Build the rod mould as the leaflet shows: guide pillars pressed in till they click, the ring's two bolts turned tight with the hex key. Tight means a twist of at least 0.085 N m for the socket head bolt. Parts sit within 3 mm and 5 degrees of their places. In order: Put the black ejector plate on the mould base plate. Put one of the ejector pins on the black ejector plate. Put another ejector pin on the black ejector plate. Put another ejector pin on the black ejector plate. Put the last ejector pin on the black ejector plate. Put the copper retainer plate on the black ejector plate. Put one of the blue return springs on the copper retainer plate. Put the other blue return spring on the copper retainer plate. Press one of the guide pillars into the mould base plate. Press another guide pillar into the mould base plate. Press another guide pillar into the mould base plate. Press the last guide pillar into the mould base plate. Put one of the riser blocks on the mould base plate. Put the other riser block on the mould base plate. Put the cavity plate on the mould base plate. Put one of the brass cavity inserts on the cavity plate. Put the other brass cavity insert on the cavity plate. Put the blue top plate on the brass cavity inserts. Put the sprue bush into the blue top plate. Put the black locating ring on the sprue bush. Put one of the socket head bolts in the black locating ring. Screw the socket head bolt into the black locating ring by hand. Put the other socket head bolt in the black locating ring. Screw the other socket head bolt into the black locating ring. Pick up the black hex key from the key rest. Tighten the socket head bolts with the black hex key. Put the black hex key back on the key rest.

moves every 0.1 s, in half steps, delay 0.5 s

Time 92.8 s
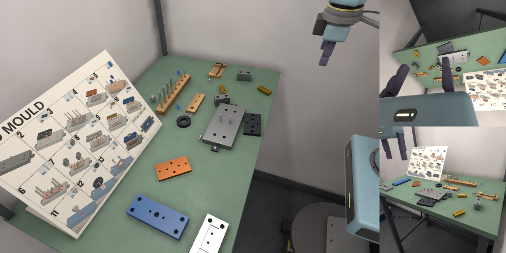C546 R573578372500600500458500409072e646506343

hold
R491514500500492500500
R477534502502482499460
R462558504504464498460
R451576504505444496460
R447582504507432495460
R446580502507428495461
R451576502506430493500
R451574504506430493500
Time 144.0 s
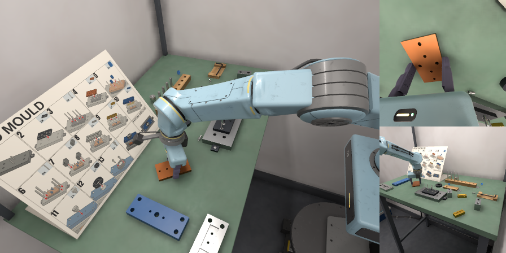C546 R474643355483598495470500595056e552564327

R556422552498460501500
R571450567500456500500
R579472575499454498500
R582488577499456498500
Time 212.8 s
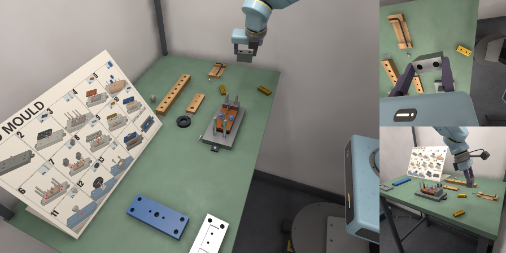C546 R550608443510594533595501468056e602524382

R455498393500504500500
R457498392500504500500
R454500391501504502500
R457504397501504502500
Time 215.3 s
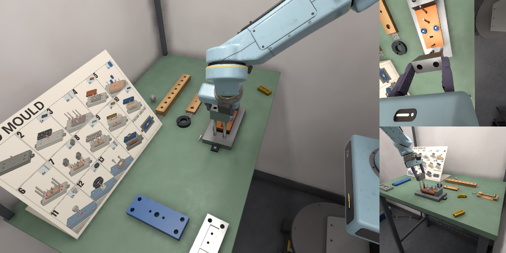C546 R520614373513594532591501459056e584526355

hold
hold
R500516500
R500534500
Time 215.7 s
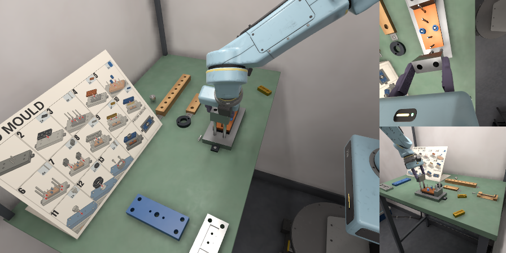C546 R520615373513594532591501459056e584527355

R500542500
R500542500
R500546500
R499544498
R501536497
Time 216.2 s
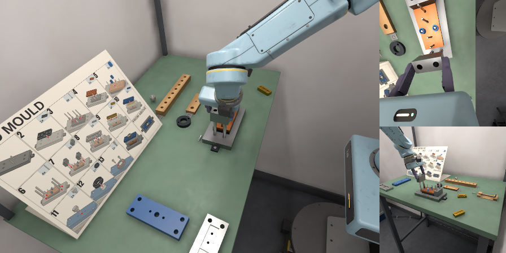C546 R520617373513594532591501459056e583527355

R502524499
R500510500
hold
hold
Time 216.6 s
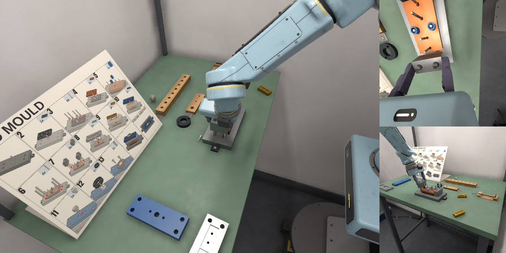C546 R520627373514594531591501459056e578531356

R500502500500500500510
R500502500500500500505
hold
hold
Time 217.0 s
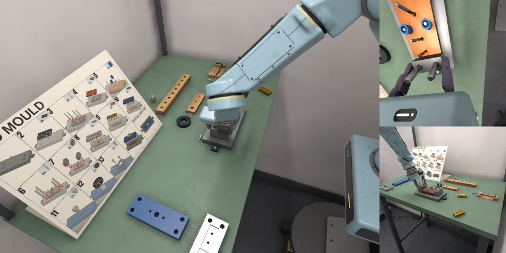C546 R520633373513594532591501459056e576533356

R500488500
R502466499
R498456477498502501504
R489462439496502502500
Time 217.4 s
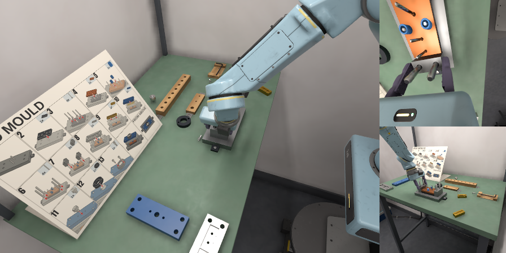C546 R520633373513594532591501459061e576533356

R482476410496502502500
R479492398496502502500
R480504395495502502500
R477508392495504502500
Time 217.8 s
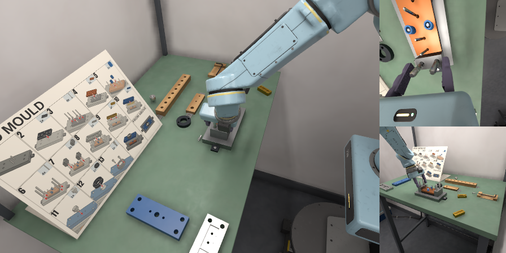C546 R520628372513594531591501458061e577532356

R479508393495504502500
R479508393493502503500
R479510393493502503500
R477510394493504503500
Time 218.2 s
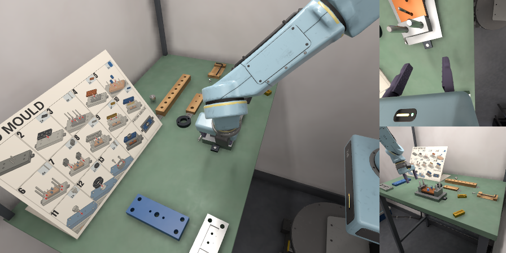C546 R516624352512595528590501457065e578531349

R477508394493504503500
R479508393493502503500
R480512395495502502500
R479518398495502502500
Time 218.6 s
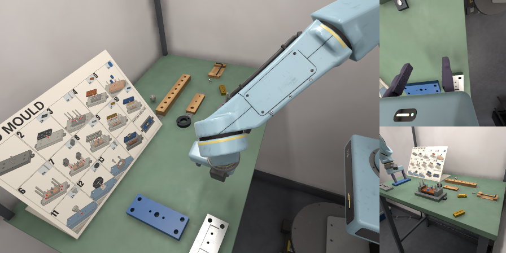C546 R511626328510597523589501455065e573535339

R483526416496502502500
R489532441496502502500
R493530468
R497520488
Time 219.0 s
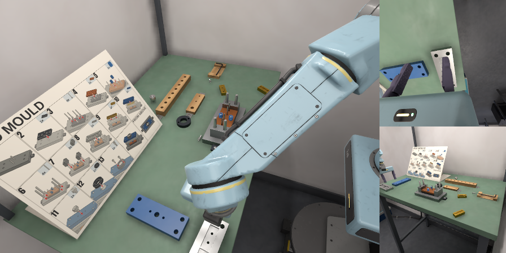C546 R506628305509598518588501453065e568541329

R499510498
R501502502
hold
hold
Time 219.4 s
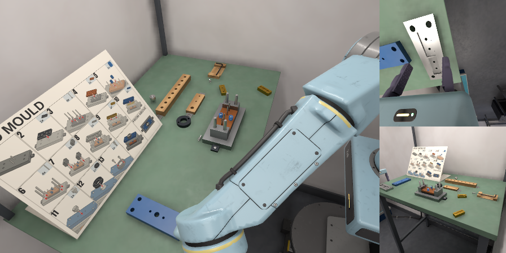C546 R503634288508598516588501452065e563550319

hold
hold
R499518503
R501536506
R502536505
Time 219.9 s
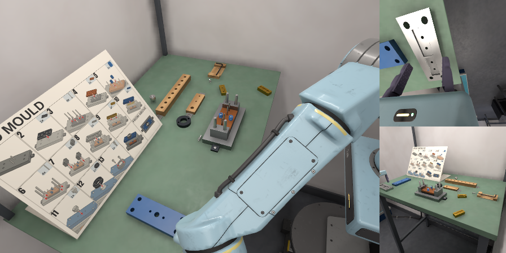C546 R503636288508599515588501452065e562552318

R502524504
R499512503
hold
R498500501
R500500500500500500460
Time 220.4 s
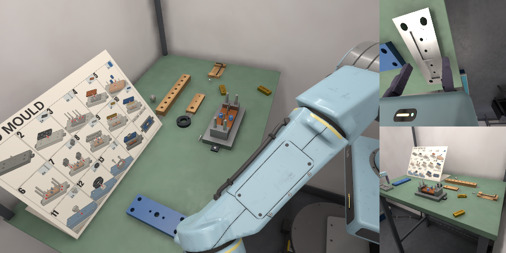C546 R503640288508598515588501452065e561553318

R500502500500500500460
R500500500500500500460
R500500500500500500460
R500500500500500500490
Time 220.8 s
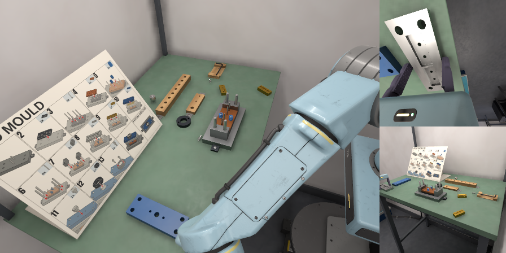C546 R503643289508599515588501452065e560555318

R500500500500500500490
R500500500500500500490
hold
hold
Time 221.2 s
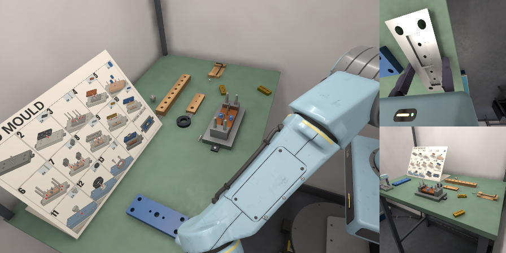C546 R503643289508599515588501452056e560555318

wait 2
R500476500
R501448502
R501412508
R504386518502498504500
R507384536
R512400558501498502500
R517430582500498500500
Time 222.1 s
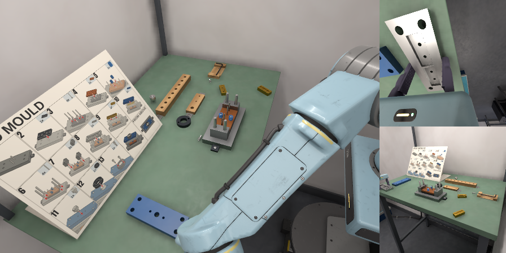C546 R503642289509598515588500452056e560554318

R522454600500498500500
R526474609501498502500
R526488609501498502500
R525494607501496502500
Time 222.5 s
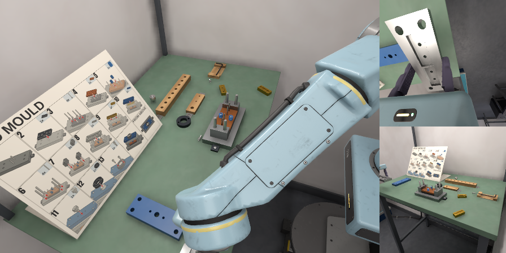C546 R504621293508598516588501452056e567543322

R524494610
R526492609503498501500
R527492611
R527494611501498502500
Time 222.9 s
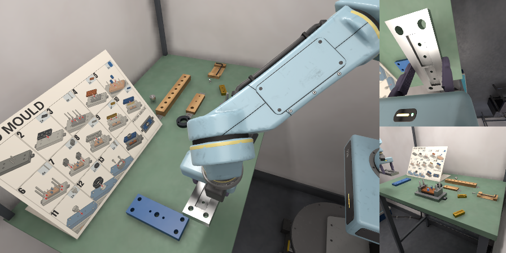C546 R509611314508599515589500454056e576532334

R527494611
R527494611501498502500
R526494609
R525500607503498501500
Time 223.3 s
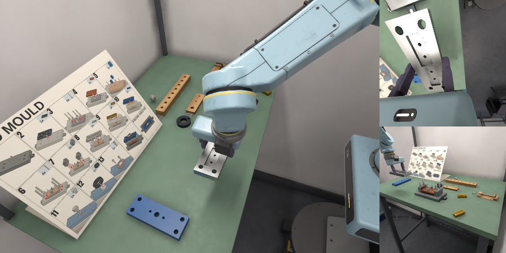C546 R515611338508599515590500456056e583526346

R523506601
R519518577
R512526547
R505520522
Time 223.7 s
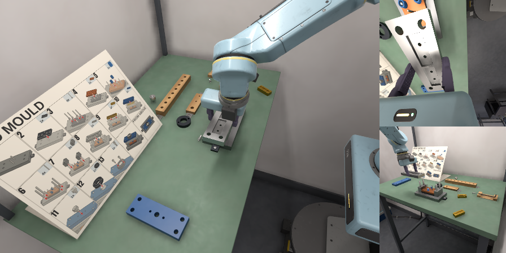C546 R521611363507599515591500457056e589523355

R501508506
hold
hold
hold
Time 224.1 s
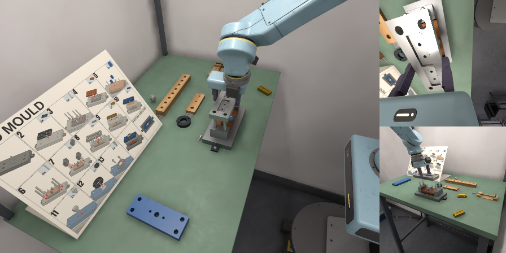C546 R526614384507598516591500458056e591523364

R500494500502500504500
hold
hold
hold
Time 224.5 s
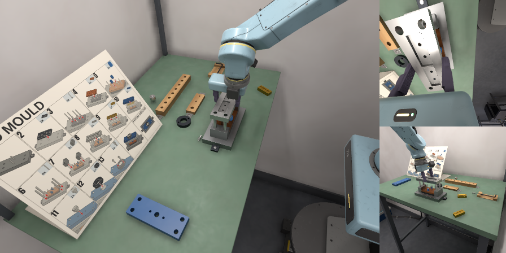C546 R527618387508598516591500458056e590524365

R500496500
R500498500
R500500500
R500502500
R500502500501498502500
R500502500
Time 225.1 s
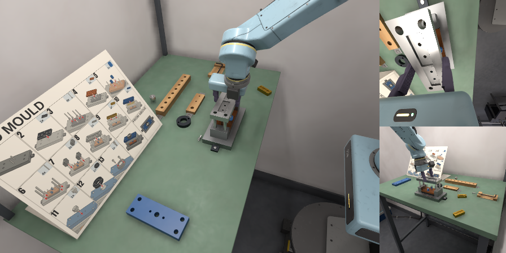C546 R527618387507598517591501458056e590524365

R500500500
hold
hold
hold
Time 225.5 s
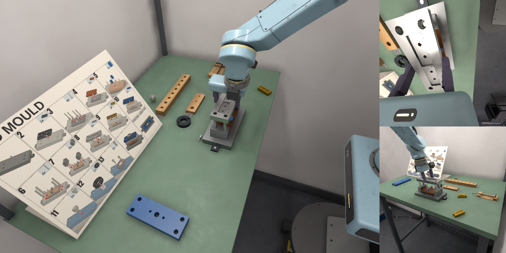C546 R527619387507598517591501458056e590524366

R500516500
R500536500
R499538498
R499524498
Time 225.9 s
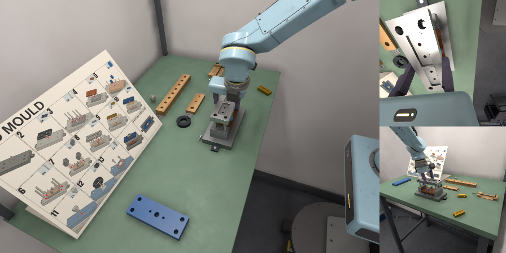C546 R527621387507598517591501459056e589525366

R500510500
R500500500
hold
hold
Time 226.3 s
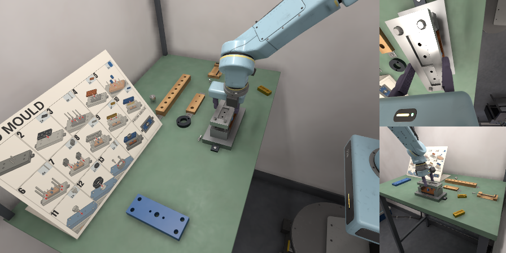C546 R527626387507598516591501459056e587526367

R500494500
hold
hold
hold
R500500500500500500510
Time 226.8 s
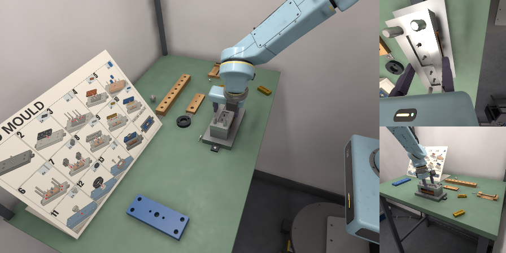C546 R527629387506598517591501459056e585528367

R500500500500500500505
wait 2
R500492500
R502474499
R502456510500498500470
R503448536502494499500
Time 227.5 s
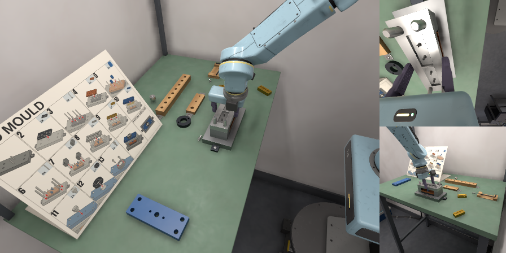C546 R527629387507598516591501459061e585528367

R502456565504488498500
R502472589505480498500
R503490601509474496500
R504500608512470497500
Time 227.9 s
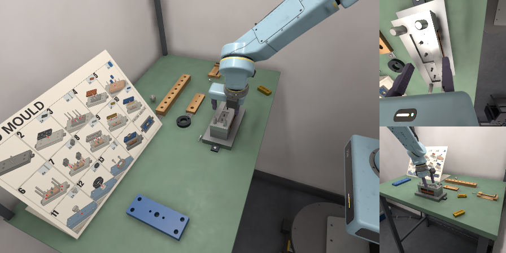C546 R527625387506598517591501459059e587527367

R502506608511470500500
R501520607511470500500
R501536596511470500500
R499554581511472500500
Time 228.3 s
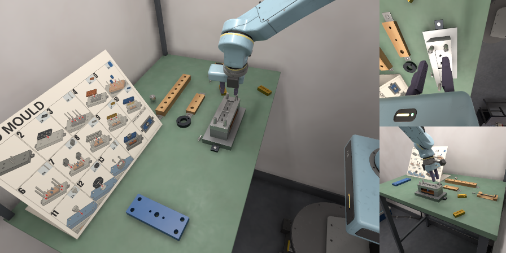C546 R527617403506598521596501471031e591525370

R499566562509478500500
R497564538505486502500
R497550519503494501500
R499528507
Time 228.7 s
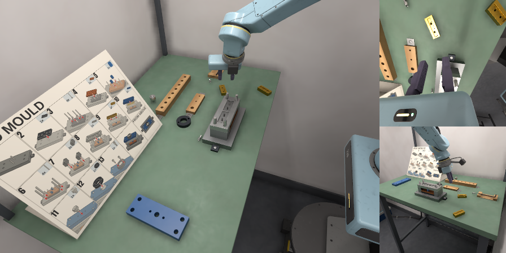C546 R528620427501595530600501493031e591529380

R498514501
hold
hold
hold
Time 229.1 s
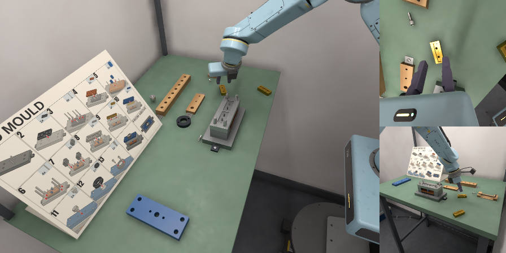C546 R528633439497594534600501508031e587537389

hold
hold
R499514503
R498526505
R496528506
